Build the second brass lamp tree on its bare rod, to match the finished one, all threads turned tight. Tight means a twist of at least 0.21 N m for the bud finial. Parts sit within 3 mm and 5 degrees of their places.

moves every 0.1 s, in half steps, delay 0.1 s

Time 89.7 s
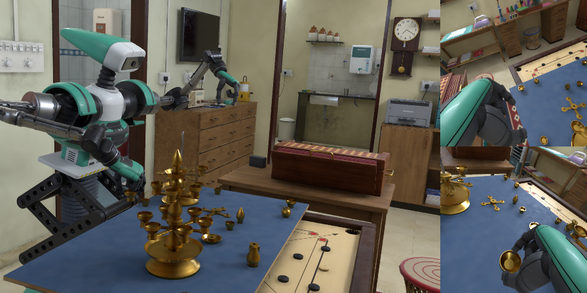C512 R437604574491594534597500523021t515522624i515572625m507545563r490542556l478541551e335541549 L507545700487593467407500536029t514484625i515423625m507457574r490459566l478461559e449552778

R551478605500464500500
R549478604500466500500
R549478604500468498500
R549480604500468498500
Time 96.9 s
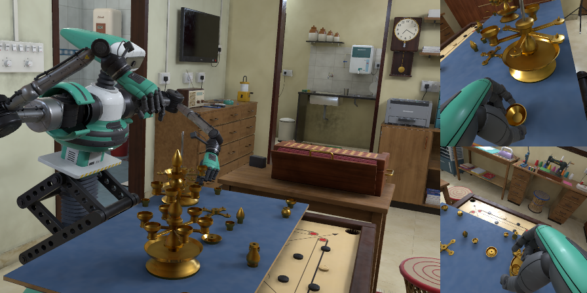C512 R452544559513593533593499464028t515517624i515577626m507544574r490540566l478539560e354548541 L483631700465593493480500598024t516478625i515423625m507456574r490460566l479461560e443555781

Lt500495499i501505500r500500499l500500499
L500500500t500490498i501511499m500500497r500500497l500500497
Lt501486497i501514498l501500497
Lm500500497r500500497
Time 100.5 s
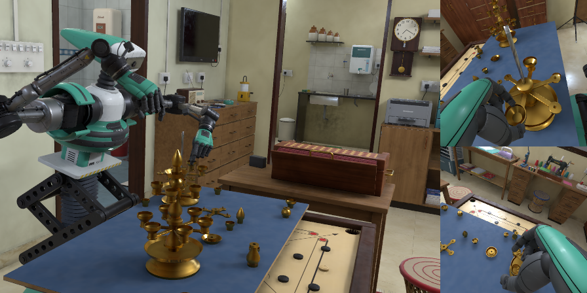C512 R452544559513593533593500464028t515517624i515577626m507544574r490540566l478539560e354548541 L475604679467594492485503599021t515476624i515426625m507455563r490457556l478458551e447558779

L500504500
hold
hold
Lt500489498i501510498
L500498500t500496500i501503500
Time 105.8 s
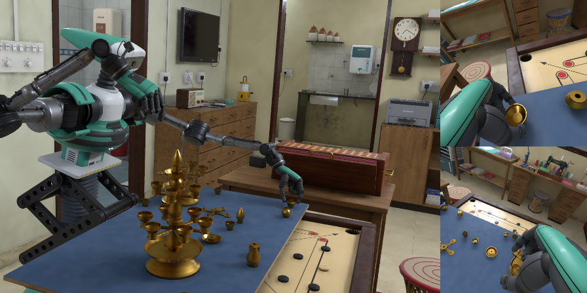C512 R452544559513593533593500464028t515517624i515577626m507544574r490540566l478539560e354548541 L574632658494593464401500515021t515477624i515426625m506456572r490460564l479461558e478582719

Lm500500497r500500497l501500497
Lm500500497r500500497l500500498
L498498500t501490498i501511498m500500497r500500497l500500498
Lt501489498m500500497r500500497l500500498
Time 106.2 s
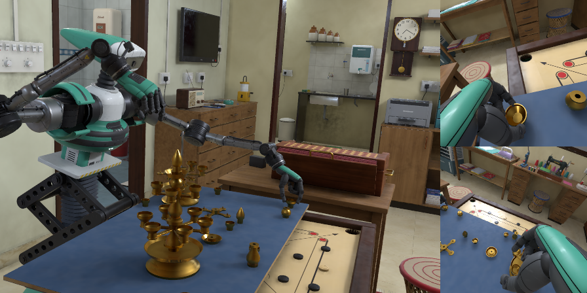C512 R452544559513593533593500464028t515517624i515577626m507544574r490540566l478539560e354548541 L574632658494593464401500515021t515477624i515426625m506456569r491460561l479461555e478581719

Lm500500497l500499498
Lm500500497r500499498l500499498
Lt501488498i502511498m500500497
Li502512498r499499498l500499499
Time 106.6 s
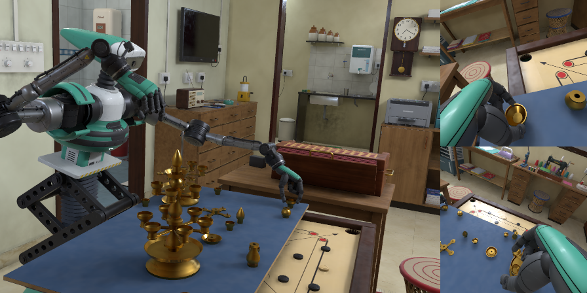C512 R452544559513593533593500464028t515517624i515577626m507544574r490540566l478539560e354548541 L574632658494593464401500515021t515477624i515426625m506456565r491460558l479460552e478582719

L498492500m500499498r499499499l500499499
L496480501t501487497e503492515
L490468500i501513498r500498499
L480460498500502500500
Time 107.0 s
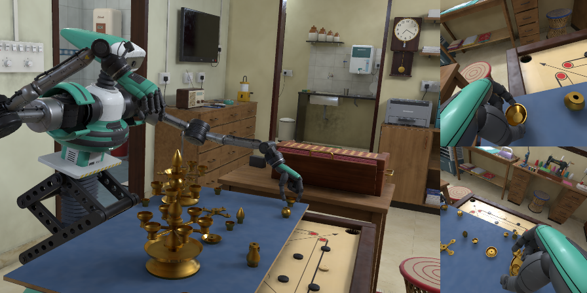C512 R452544559513593533593500464028t515517624i515577626m507544574r490540566l478539560e354548541 L573630658495593464401500515021t515476624i516426625m506455563r490459557l478459551e478581720

L462452494500508500500i501514497
L444446492500514500500t502487497
L425442488500522500500
L409442487500528500500
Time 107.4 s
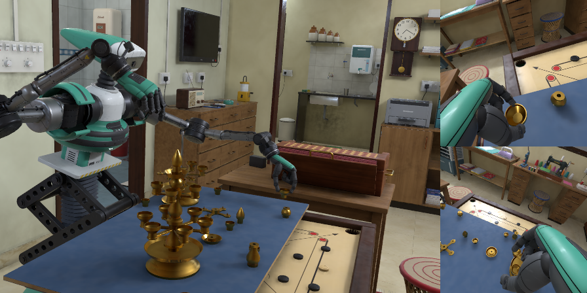C512 R452544559513593533593500464028t515517624i515577626m507544574r490540566l478539560e354548541 L565620657493593465402500521021t515476624i515426625m506455563r490457556l478458551e477581729

L399446485500532502500
L395450484500536502500e484490554
L393452484500540502500
L391456483500540502500
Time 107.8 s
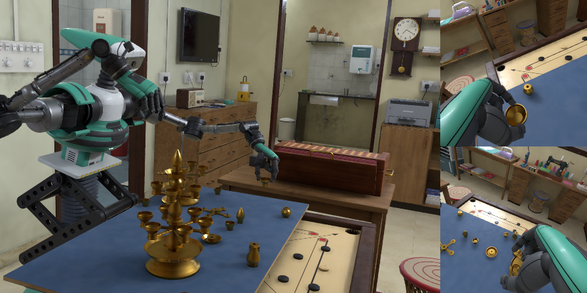C512 R452544559513593533593500464028t515517624i515577626m507544574r490540566l478539560e354548541 L544610654486594468409501542021t515476624i515426625m506455563r490457556l478458551e473580740

L392460481500540502500
L392460481500540502500
L390462481500542502500
L387466482500540502500
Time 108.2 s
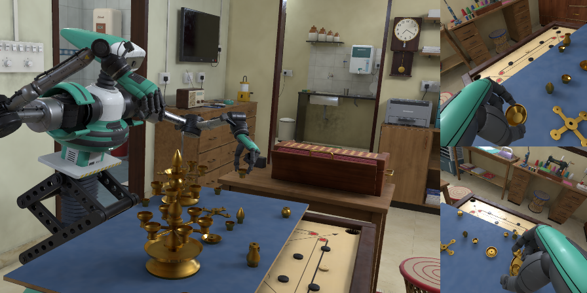C512 R452544559513593533593500464028t515517624i515577626m507544574r490540566l478539560e354548541 L522602650478594473424501565021t515476624i515426625m506455563r490457556l478458551e471579748

L387470482500538502500
L386474480500534502500
L392484481500530502500e496496509
L401496485500526502500
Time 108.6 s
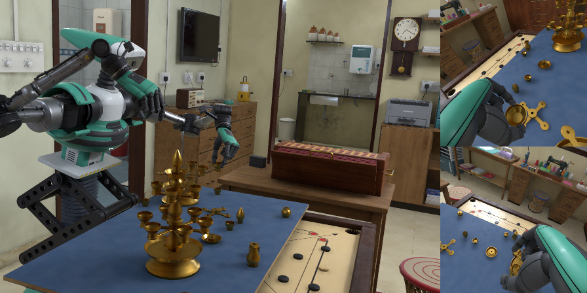C512 R452544559513593533593500464028t515517624i515577626m507544574r490540566l478539560e354548541 L499596647471594479442500582021t515476624i515426625m506455563r490457556l478458551e469579751

L420510489500518502500
L444522492500510502500
L468522495
hold
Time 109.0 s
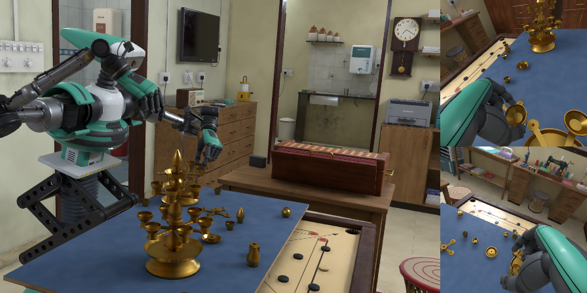C512 R452544559513593533593500464028t515517624i515577626m507544574r490540566l478539560e354548541 L485599645469593482451500587021t515476624i515426625m506455563r490457556l478458551e467579752

L496502499
hold
hold
L486500499500500498500
L473504500
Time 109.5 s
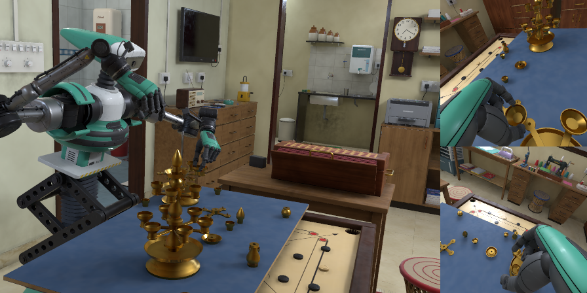C512 R452544559513593533593500464028t515517624i515577626m507544574r490540566l478539560e354548541 L484600644469593482451500587021t515476624i515426625m506455563r490457556l478458551e467580753

L471508500499500496500
L479508502
L490510500
L498510502
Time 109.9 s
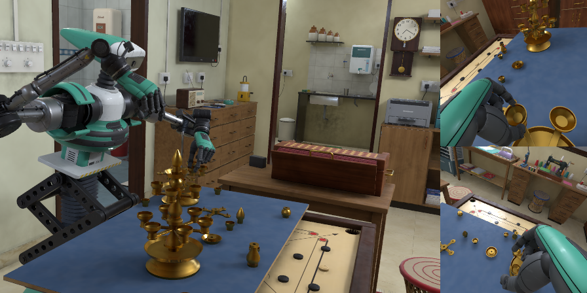C512 R452544559513593533593499464028t515517624i515577626m507544574r490540566l478539560e354548541 L479601644471594482451502587021t515476624i515426625m506455563r490457556l478458551e466580754

L500510500
L500510500
L500510500
L500508500
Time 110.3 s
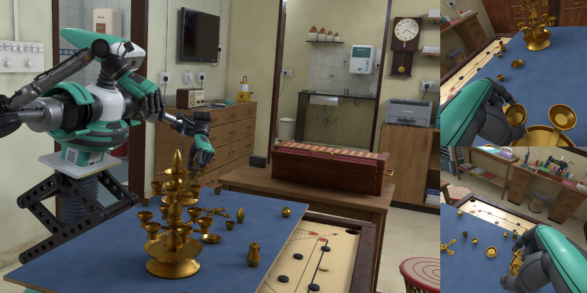C512 R452544559513593533593500464028t515517624i515577626m507544574r490540566l478539560e354548541 L479604644471594482451501587021t515476624i515426625m506455563r490457556l478458551e465581755

hold
hold
hold
Lt501493499i500507499
L500498502t500501500i500501500
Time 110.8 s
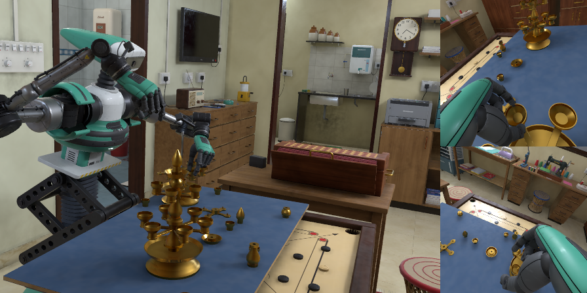C512 R452544559513593533593499464028t515517624i515577626m507544574r490540566l478539560e354548541 L479605644471594482451501587021t515476624i515426625m506455563r490457556l478458551e465581755

Li500499500
L502494502t500501500i500498500
L510476510t500501500i500498500
L520454523500496500500t500499500i500501500
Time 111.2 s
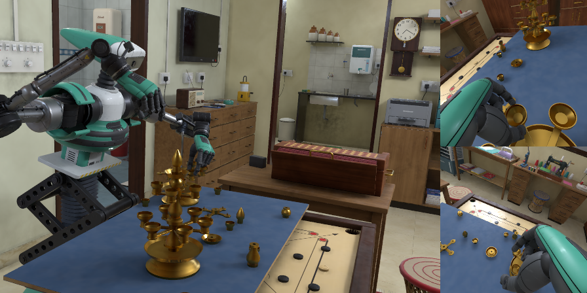C512 R452544559513593533593500464028t515517624i515577626m507544574r490540566l478539560e354548541 L479604645471594482451501587024t515478624i515424625m506455563r490457556l478458551e465581755

L533442546500486500500t500504500i500498500m500501502r500501501l500501501
L543444568500476500500t500505500i500499500m500501506r500503503l501502503
L547458588500468502500i500499500m500502507r500502506l501502505
L545474595500464502500m500501507r500500505l500500504
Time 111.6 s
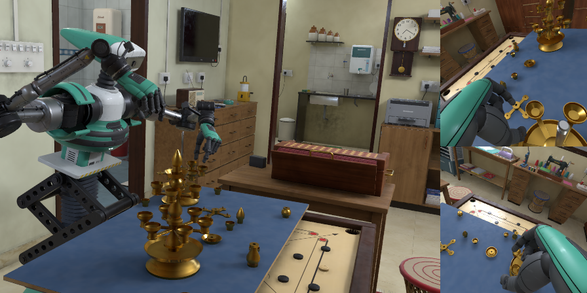C512 R452544559513593533593500464028t515517624i515577626m507544574r490540566l478539560e354548541 L486593655473594479441502581028t515482624i515423625m506456566r490459558l479460553e463575761

L543488597500462502500m500500506r500500503l500500503
L541498597500460502500r500500502
L541508595502460502500r500500502l500500502
L541514595502462502500m500500501r500500502l500500502
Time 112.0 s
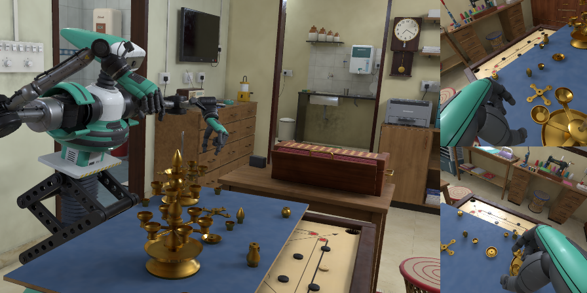C512 R452544559513593533593500464028t515517624i515577626m507544574r490540566l478539560e354548541 L495591675479593471421501562029t515483624i515423625m506457573r490460563l478460557e449559777

L541526597500462502500r500500502e426408529
L541538597500464500500r500500502e437428517
L538546584500474500500l501500501e457454509
L529548565500484500500r500500501
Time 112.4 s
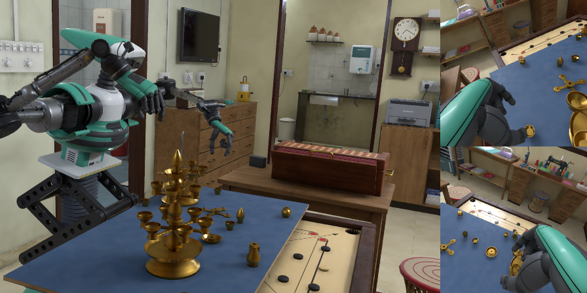C512 R452544559513593533593500464028t515517624i515577626m507544574r490540566l478539560e354548541 L504597693486593467408501540029t515483624i515423625m506457574r490459565l478460559e435541783

L516534538
L505514515502498500500
Ll500501500
hold
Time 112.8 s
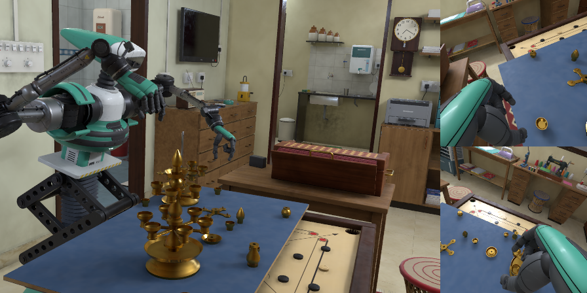C512 R452544559513593533593500464028t515517624i515577626m507544574r490540566l478539560e354548541 L507603700487593466407500536029t515483624i515423625m506457574r490459566l479460559e432537784

hold
R500492502e500494500 L500492500
R498476502e500482502 L500476500e498480502
R496458501e500468502 L500456500498500498500e496464501
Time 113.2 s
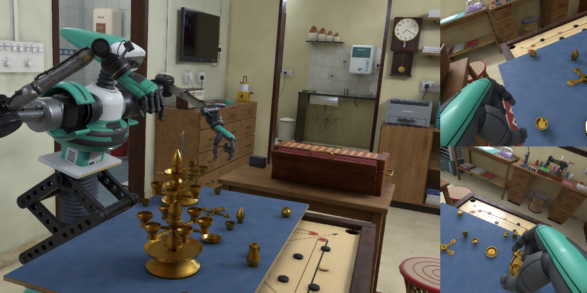C512 R452543559513593533593500464028t515517624i515577626m507544574r490540566l478539560e354548541 L507602700487593467407500536029t515483624i515423625m506457574r490460566l479461559e432537784

R496446501498500498500e510468500 L498444502e495458503
R498446502e515468499 L498446500e497460503
R500458500e510470500 L500456500e501468504
R502462498e506466501 L500464500e503472505
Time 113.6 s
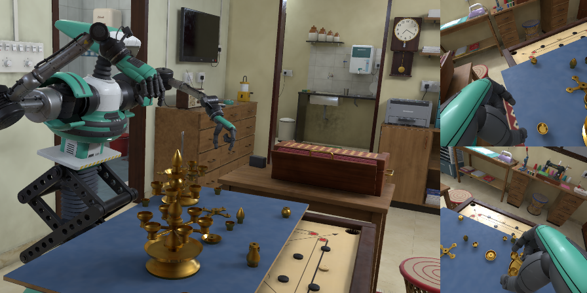C512 R451533559514593533593498464028t515517624i515577626m507544574r490540566l478539560e356542541 L506591700488593466407501536029t515483624i515423625m506457574r490460566l479461559e431529784

R502464498502500502500e507466504 L500462500e501472504
R502470498e501466504 L500470500e506474501
R504488499e505486503 L500488500502500502500e506484499
Re504500501
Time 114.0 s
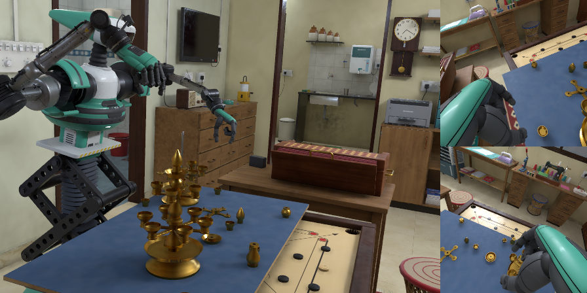C512 R452526559513593533593499464028t515517624i515577626m507544574r490540566l478539560e357535541 L507584700488593466407501536029t515483624i515423625m506457574r490460566l479461559e431524785

hold
hold
hold
hold
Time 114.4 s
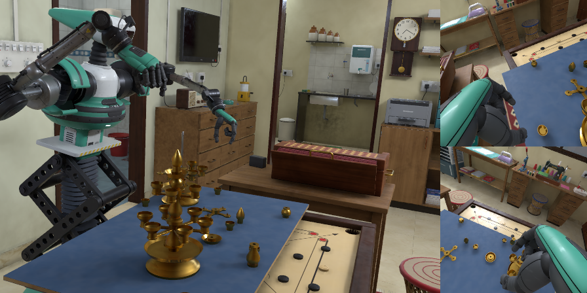C512 R453527559513593533593500464028t515517624i515577626m507544574r490540566l478539560e357535541 L507585700487593467407500536029t515483624i515423625m506457574r490460566l479461559e432523785

B500499503
B498493512
B496483527
B495472544
